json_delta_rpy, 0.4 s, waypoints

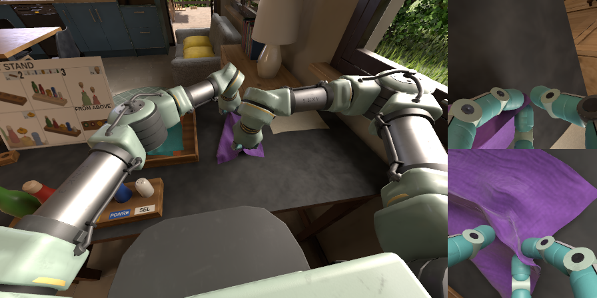R 488 -150 48, 37 -2 -93, -92 7 -37, 20, tips 0 -37 147, 8 3 146, -8 3 146. L 699 -144 60, 56 -14 -82, 83 9 55, 7, tips 0 17 147, 8 -3 146, -8 -3 146. Base. Head -10 48. Camera 104 -16 478, 65 -11 -75, -17 -98 0

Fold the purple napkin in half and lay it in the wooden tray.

{"right": {"position": {"x": 0.4, "y": 0.6, "z": 15.3}, "rotation": {"roll": 0.5, "pitch": 0.0, "yaw": 0.0}, "grip": 0.04, "thumb": {"thumb_x": 0.0, "thumb_y": -0.2, "thumb_z": 0.0}, "index": {"index_x": -3.6, "index_y": -0.2, "index_z": -1.3}, "middle": {"middle_x": 4.5, "middle_y": -1.1, "middle_z": -1.8}}, "left": {"position": {"x": 1.9, "y": 0.6, "z": 11.4}, "grip": 0.00, "thumb": {"thumb_x": 0.0, "thumb_y": -0.3, "thumb_z": -0.8}, "index": {"index_x": -3.3, "index_y": 0.7, "index_z": -1.6}, "middle": {"middle_x": 3.8, "middle_y": 0.4, "middle_z": -1.5}}, "base": {"forward": 0.1, "left": 0.0, "turn_left": 0.0}, "head": {"pan": -0.1, "tilt": 0.0}}
